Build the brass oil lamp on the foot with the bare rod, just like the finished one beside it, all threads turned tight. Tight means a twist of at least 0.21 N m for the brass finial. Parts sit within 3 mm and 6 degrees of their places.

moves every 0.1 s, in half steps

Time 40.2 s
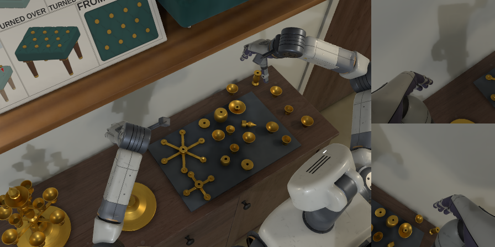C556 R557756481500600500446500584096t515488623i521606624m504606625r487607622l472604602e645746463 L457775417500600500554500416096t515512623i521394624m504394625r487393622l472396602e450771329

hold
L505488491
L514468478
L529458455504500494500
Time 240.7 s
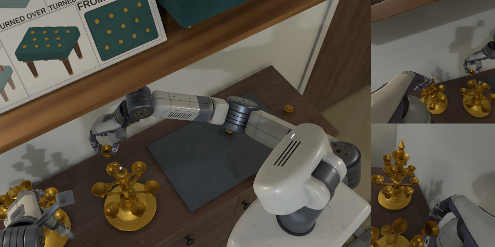C556 R441766406495597478403501523022t515527624i524563625m507564625r490542556l478542551e541754432 L432707333525594523569500427096t515512623i521394624m504394625r487393622l472396602e444721247

R490506409501512502500
R510516418501510502500
R515516438500508500500
R511510462t501512498r500501500
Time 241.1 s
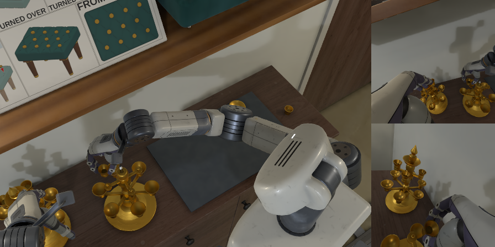C556 R442768392493597479404500529022t515527624i524563625m507564625r490542556l478542551e537756426 L432707333525594524569500427096t515512623i521394624m504394625r487393622l472396602e444721247

hold
hold
R500500500
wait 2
R500504496502500499500
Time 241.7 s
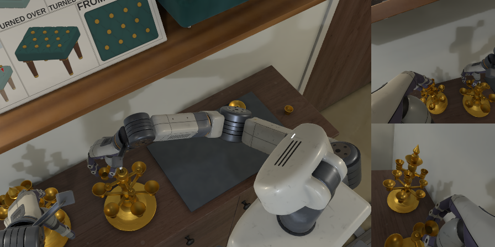C556 R442768390493597478404500529022t516527625i524564625m507564625r490543556l478542551e537757426 L432707333525594524569500427096t515512623i521394624m504394625r487393622l472396602e444721247

R502508490504500498500e496492502
R504516480508500498500e495484504
R504520476512500497500e495476507
R503522479e495484503
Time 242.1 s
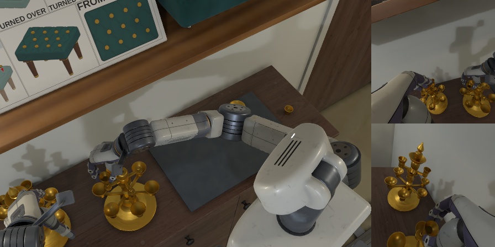C556 R442771387495598483404500529022t516527625i524564625m507564625r490543556l478542551e536755426 L432707333525594524569500427096t515512623i521394624m504394625r487393622l472396602e444721246

R503516488505500497500
R502514495
R501514497
R500512500
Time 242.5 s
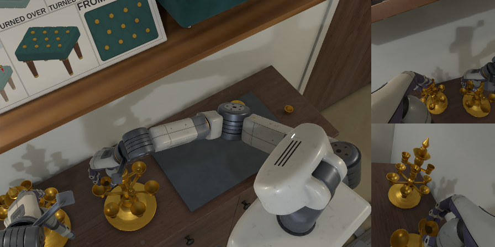C556 R443774386496599486404500529022t516527625i524564625m507564625r490543556l478542551e536754426 L432707333525594524569500427096t515512623i521394624m504394625r487393622l472396602e444721246

R498508501
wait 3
Rt500506499i499498500m500497499
Rt499500500i500499500m500499500
Rt500498500i500502500m500502500
Rt500496500i500504500m500504500
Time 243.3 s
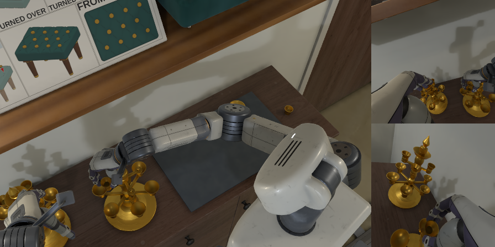C556 R443775386496599486404500529025t515525625i524564626m507565626r490543556l478542551e536755426 L432707333525594524569500427096t515512623i521394624m504394625r487393622l472396602e444721246

Rt500491500i500512500m500511500r500499502l500499501
Rt500490500i500512500m500511500r500497503l501497503
Rt500494500i500508500r500498506l500499504
Rl500499503
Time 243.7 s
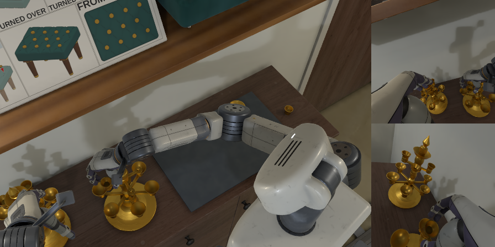C556 R443775386496599486404500529045t515516625i524576626m507576626r490540559l478540553e536755426 L432707333525594524569500427096t515512623i521394624m504394625r487393622l472396602e444721246

Rr500500503l501499506
Rt500501500r500500502
R500492500r500500502
R500478500i499500500r500500502
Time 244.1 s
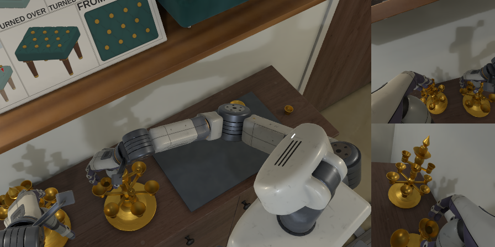C556 R443775386496599486404500529045t515517625i524577626m507577626r490540563l479539559e536755426 L432707333525594524569500427096t515512623i521394624m504394625r487393622l472396602e444721246

R506456504r500500502
R514432511r500500502
R529424524498498501500
R544430537498496501500
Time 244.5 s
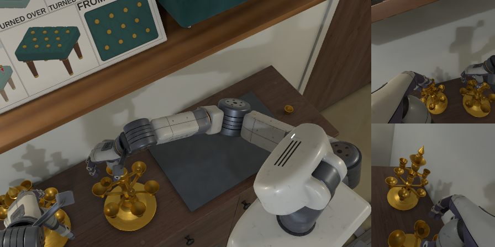C556 R445764388495599485404500529045t515517625i523577626m507577626r490540566l479539559e536750428 L432707333525594524569500427096t515512623i521394624m504394625r487393622l472396602e444721246

R559460549
R572496559497496499500
R581526568497496499500e585528557
R585538570497496499500
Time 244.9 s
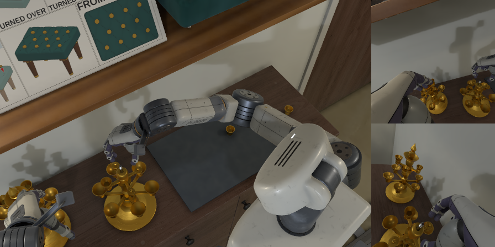C556 R458761399495599484404500527045t515517625i523577626m507577626r490540566l479539559e548752438 L432707333525594524569500427096t515512623i521394624m504394625r487393622l472396602e444721247

R584540569498496501500
R583544567497496499500
R581548568499496498500
R580550566499496498500
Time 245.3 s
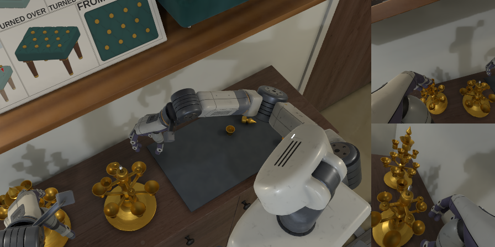C556 R475769412496598483403500524045t515517625i523577626m507577626r490540566l479539559e568759446 L432707333525594524569500427096t515512623i521394624m504394625r487393622l472396602e443722247

R580550566498496501500
R580550566498496501500
R581552568497496499500
R581552568497496499500
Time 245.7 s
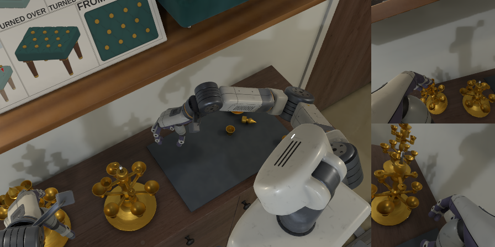C556 R491779425496598482402500522045t515517625i523577626m507577626r490540566l479539559e591763449 L432707333525594524569500427096t515512623i521394624m504394625r487393622l472396602e443722247

R580550566498496501500
R579550564498496501500
R579550564497496499500
R578550567497496499500
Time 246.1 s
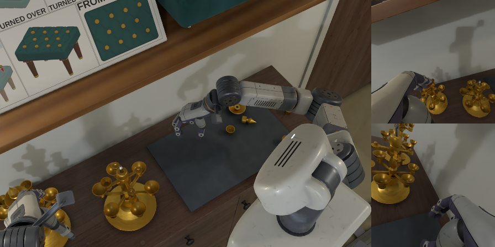C556 R506789438496598480402500519045t515517625i523577626m507577626r490540566l479539559e612762447 L432707333525594524569500427096t515512623i521394624m504394625r487393622l472396602e443722247

R581552568498496501500e591472486
R580552566498496501500
R580552566
R580550566500496500500
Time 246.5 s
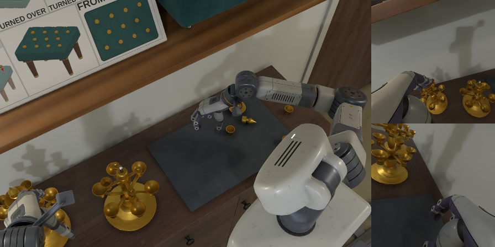C556 R522799451496598479401500516045t515517625i523577626m507577626r490540566l479539559e628757444 L432707333525594524569500427096t515512623i521394624m504394625r487393622l472396602e443722247

R581550568500496500500
R581552568498496501500
R574554562497496499500
R563554554
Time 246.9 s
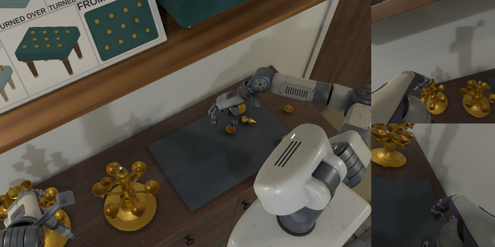C556 R538809464497597478401500514045t515517625i523577626m507577626r490540566l479539559e638753441 L432707333525594524569500427096t515512623i521394624m504394625r487393622l472396602e443722247

R545554538500498500500
R522548518
R506534504
R500516500
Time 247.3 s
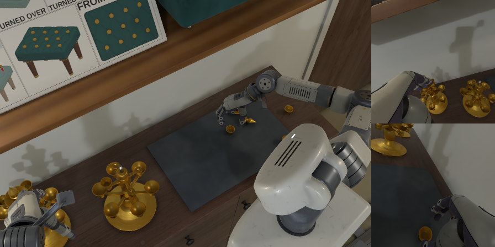C556 R544818468497597478401500513045t515517625i523577626m507577626r490540566l479539559e639755439 L432707333525594524569500427096t515512623i521394624m504394625r487393622l472396602e443722247

R500504500
hold
hold
hold
R501510502
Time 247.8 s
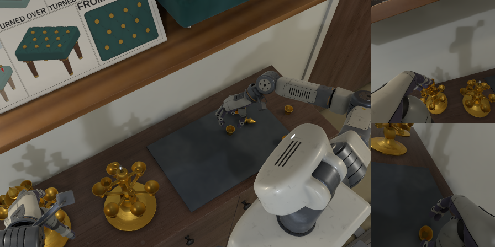C556 R544819469497597478401500513045t515517625i523577626m507577626r490540566l479539559e638756439 L432707333525594524569500427096t515512623i521394624m504394625r487393622l472396602e443722247

R501522502
R501530502
R500530500500498500500
R500528500
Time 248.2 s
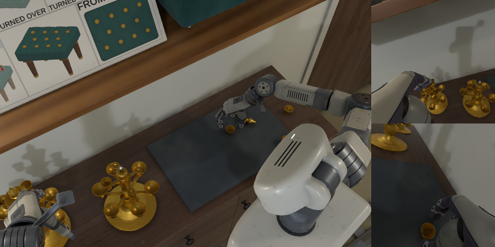C556 R544824469497597478401500512045t515517625i523577626m507577626r490540566l479539559e637758439 L432707333525594524569500427096t515512623i521394624m504394625r487393622l472396602e443722247

R500524500
R500518500
R500512500
hold
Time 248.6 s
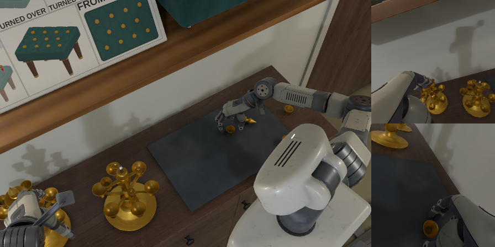C556 R544828469497597478401500512045t515517625i523577626m507577626r490540566l479539559e636760438 L432707333525594524569500427096t515512623i521394624m504394625r487393622l472396602e443722247

hold
hold
Rt500506500i500494500m500495500
hold
Ri500494500m500494500
